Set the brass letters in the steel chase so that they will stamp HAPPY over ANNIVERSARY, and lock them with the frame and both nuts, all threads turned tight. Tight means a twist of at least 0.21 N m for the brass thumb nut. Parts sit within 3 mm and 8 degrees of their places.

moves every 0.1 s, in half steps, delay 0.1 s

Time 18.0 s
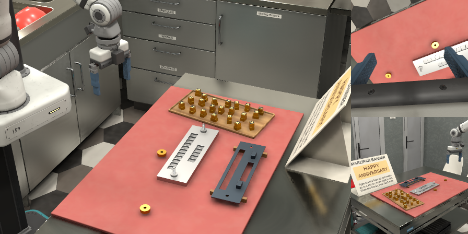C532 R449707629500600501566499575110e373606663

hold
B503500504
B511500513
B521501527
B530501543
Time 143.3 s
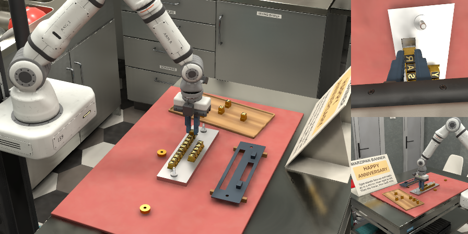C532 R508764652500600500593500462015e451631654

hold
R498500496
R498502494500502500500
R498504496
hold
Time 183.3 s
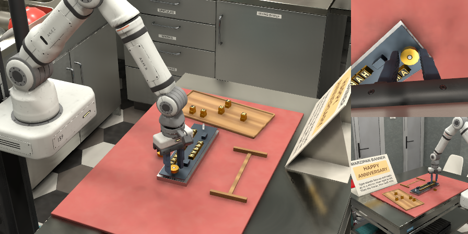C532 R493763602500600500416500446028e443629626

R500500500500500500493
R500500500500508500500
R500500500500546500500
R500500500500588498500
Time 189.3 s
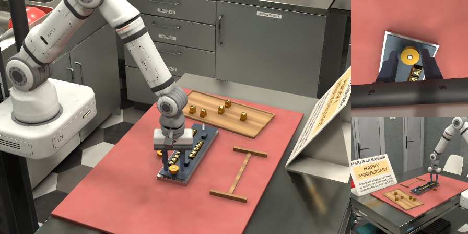C532 R493764602500600500400500493037e443629626

R500500500500430500500
R500500500500472500500
hold
hold
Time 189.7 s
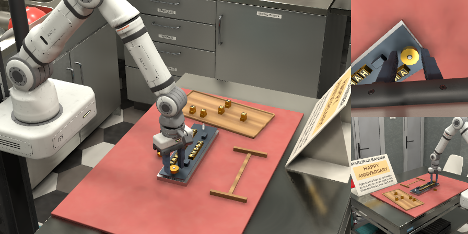C532 R493764602500600500418500443037e443629626

R500498500500506500500
R500498500500508500486
R500500500500506500500
hold
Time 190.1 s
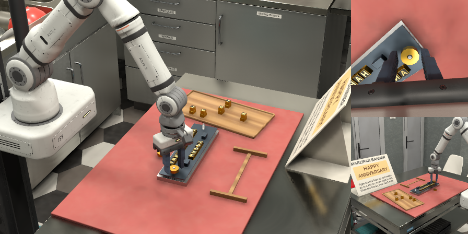C532 R493763602500600500416500446029e443629626

hold
R500500502500508500493
R500500502500546500500
R500500502502588500504
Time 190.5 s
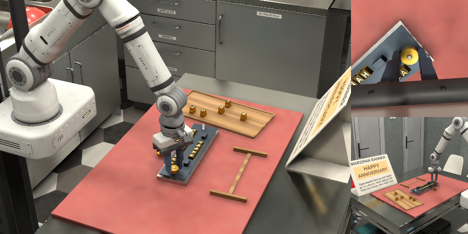C532 R493763602500600500413500451027e443629626

R500500502502610498500
R500500502500614498500
R500500502500614498500
R500500502502614498500
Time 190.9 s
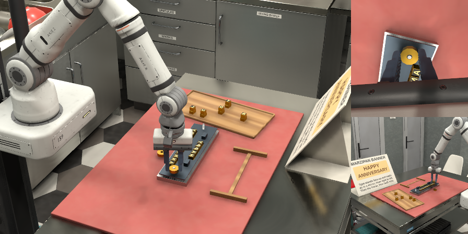C532 R493763602500600500401500516027e443629626

R500500502502616498500
R502500500500616498500
R502500500500614498500
R502500500500614498500
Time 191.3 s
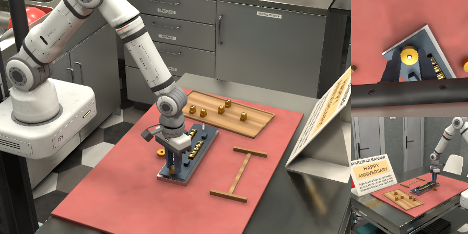C532 R493763602500600500445500583027e443629626

R502500500500614498500
R502500500500614498500
R502500500500614498500
R502500500500614498500
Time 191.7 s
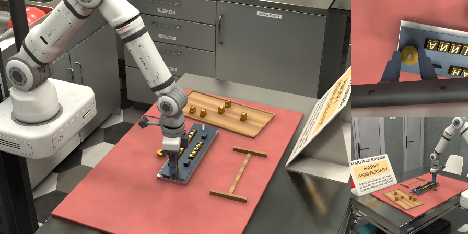C532 R493763602500600500524500597027e443629626

R502500500500614496500
R502500500500614496500
R502500500500614498500
R500500500502614498500
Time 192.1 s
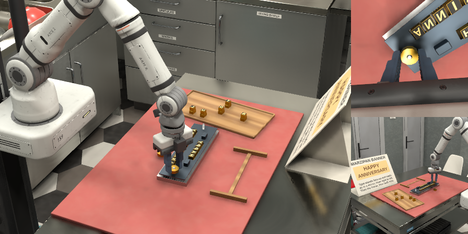C532 R493763602500600500587500549027e443629626

R500500500500614498500
R500500500500614498500
R500500500500614498500
R500500500500616496500
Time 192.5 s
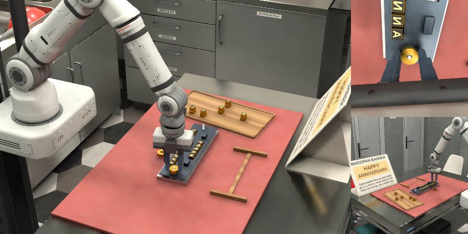C532 R493764602499600500595500469027e443629626

R500500500500616496500
R500500500500614498500
R500500500500614500500
R500500500500608498500
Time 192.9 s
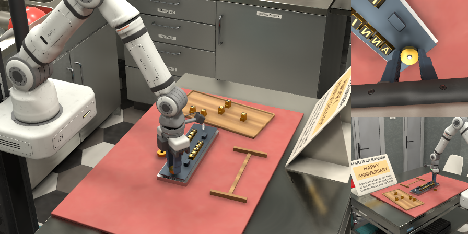C532 R493764602500600500541500409027e443629626

R500500500500584498500
R500500500500554500510
R500500500500526500500
hold
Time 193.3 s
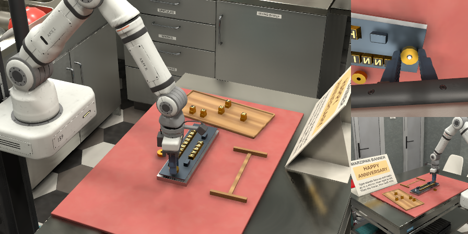C532 R493764602500600500482500402027e443629626

hold
R500500500500492500500
R500498500500452500500
R500498500500408500500
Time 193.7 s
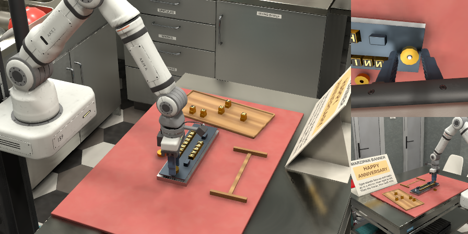C532 R493764602500600500480500402037e443629626

R498498500500386502500
R498500500500382502500
R500500500500380500500
R500500500500380500500
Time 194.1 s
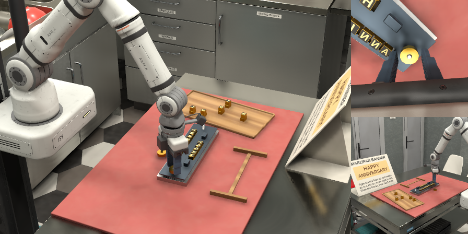C532 R493763602500600500551500414037e443629626

R500498500498380500500
R500500500498380500500
R500500500500380502500
R500500500500382502500
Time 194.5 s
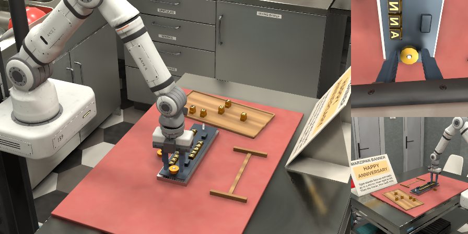C532 R493764602501600500600499494037e443629626

R500500500500382502500
R500500502498380500500
R500498500498380500500
R500498500500380502500
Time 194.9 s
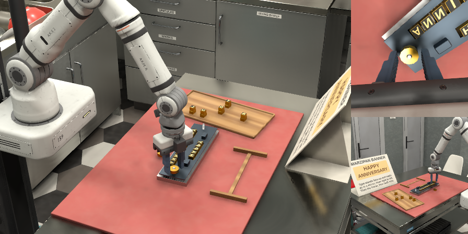C532 R493764602501600500569500572037e443629626

R500500500500382502500
R500500500500382502500
R498500500498380500500
R498500500498380500500
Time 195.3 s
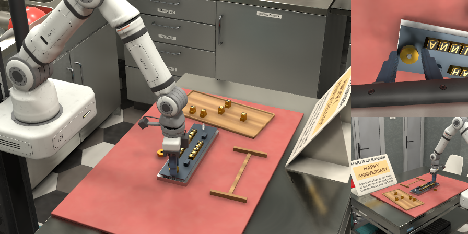C532 R493763602500600500491500600037e443629626

R500500500500380502500
R500498500500380502500
R500500500500380500500
R498500500498390500500
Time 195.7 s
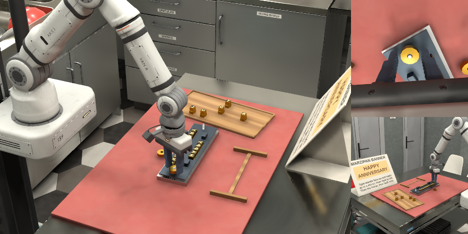C532 R493763602500600500425500566037e443629626

R500500500498430500500
R500498500500472500500
R500498500
hold
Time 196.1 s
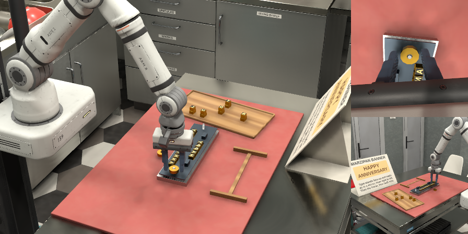C532 R493763602500600500402500518037e443629626

hold
R500502500500504500500
R500504500500508500480
hold
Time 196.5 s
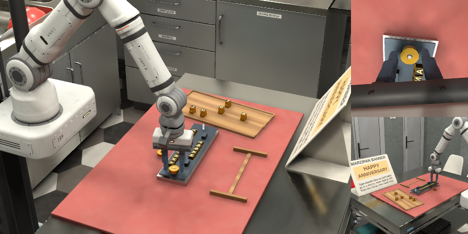C532 R493764602500600500402500520037e443629626

hold
hold
hold
hold
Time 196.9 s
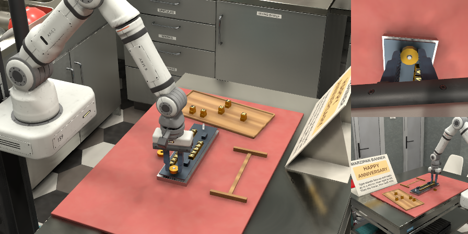C532 R493764602500600500402500522027e443630626

R500498500500508500500
R500498500500544500500
R500498500500586500500
R500498500500608500500
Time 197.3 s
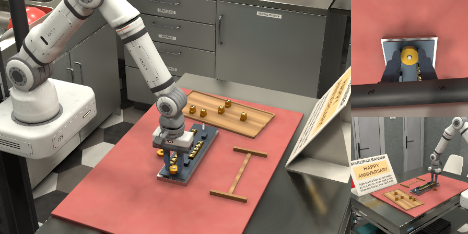C532 R493764602500600500409500542027e443630626

R500498500500610498500
R500498500500610498500
R500498500500612498500
R500498500500612498500
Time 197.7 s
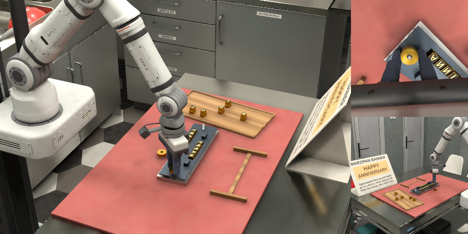C532 R493764602500600500476500597027e443630626

R500498500500612498500
R500498500500612498500
R500498500500612498500
R500498500500612498500
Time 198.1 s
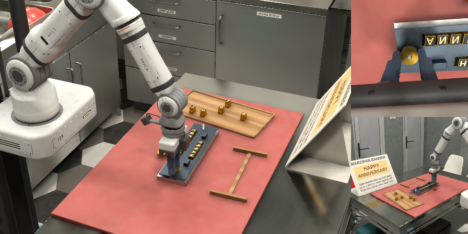C532 R493764602499600500545500589027e443630626

R500498500500612496500
R500498500500612496500
R500498500500606498500
R500498500500574498500
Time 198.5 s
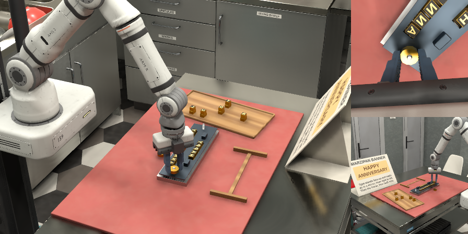C532 R493764602500600500596500529027e443630626

R500498500500542498500
R500498500500524498500
R500498500500520498500
R500498500500518498500
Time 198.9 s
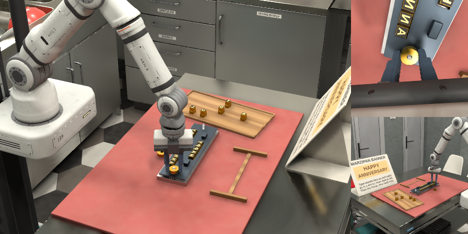C532 R493764602499600500600501499027e443630626

R500498500500518498500
R500498500500514498500
R500498500500510498500
R500498500500508498500
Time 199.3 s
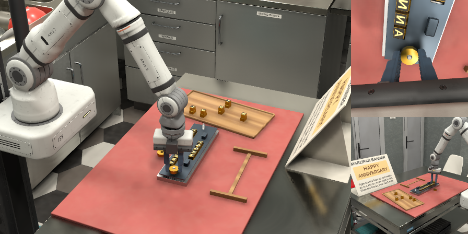C532 R493764602499600500599501487027e443630626

R500498500500506498500
R500498500500506498500
R500498500500506498500
R500498500500508498500
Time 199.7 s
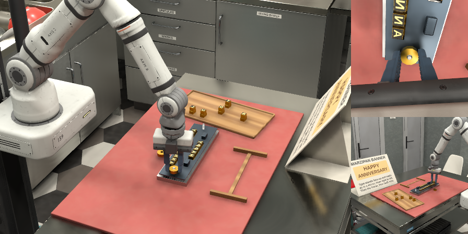C532 R493764602499600500599501483027e443630626

R500498500500508498500
R500498500500508498500
R500500500500498500500
hold
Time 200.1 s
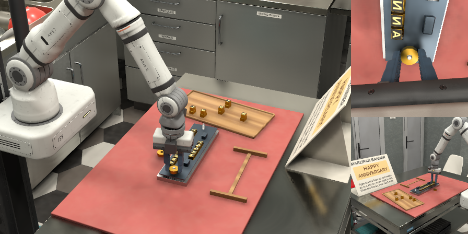C532 R493764602499600500598501478027e443630626

hold
hold
hold
R500500500500514500500
R500500500500528498500
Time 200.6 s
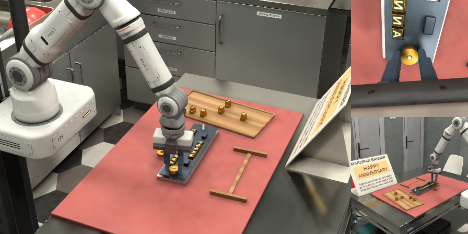C532 R493764602499600500597501477027e444630626

R500500500500532498500
R500500500500528498500
hold
R500500500500508498500
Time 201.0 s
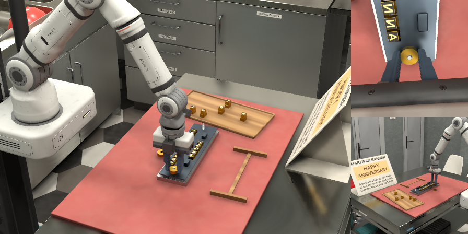C532 R493764602500600500592500461027e443630626

hold
hold
R500500500500502500510
R500500500500502500506
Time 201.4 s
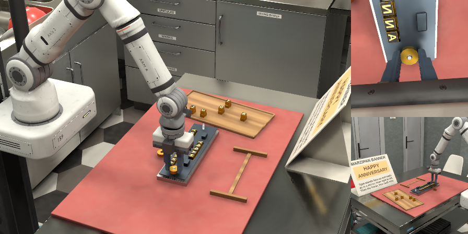C532 R493764602500600500592500460027e443630626

hold
hold
R500496500
R500490500
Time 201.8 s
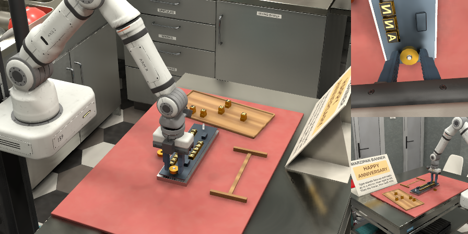C532 R493764602500600500591500459033e443630626

R500482502500498500500
R498478504500496500500
R495482514500484500509
R488488531500462500500
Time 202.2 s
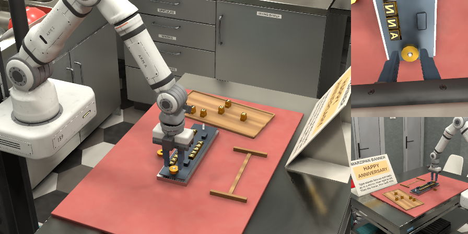C532 R493761602500600500592500462033e442628627

R481494553500434500500
R476498573500410500500
R471502583500398500500
R471506587500392500500
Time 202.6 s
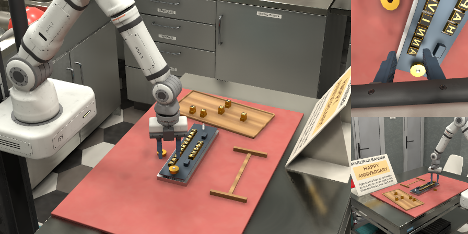C532 R489760614500600500599500513042e439624632

R471512581500400500500
R476522567500416502500
R483526547500442502500
R493524524500470500500
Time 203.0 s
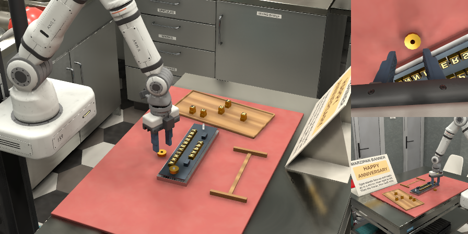C532 R483763630500600499570500571042e439622640

R497514510502488500500
R498506502
hold
hold
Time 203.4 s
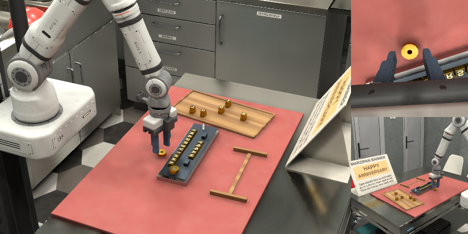C532 R483766632500600500563500577042e441624641

hold
R502506500500502500500
R502514500
R502520500
R500520500
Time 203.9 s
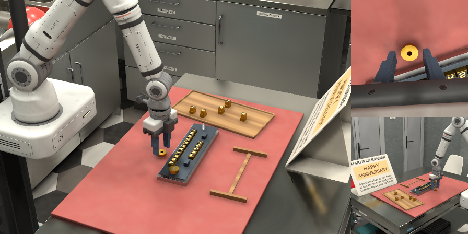C532 R483768632500600500564500577042e443625641

R498516500
R498508500
R500502500
hold
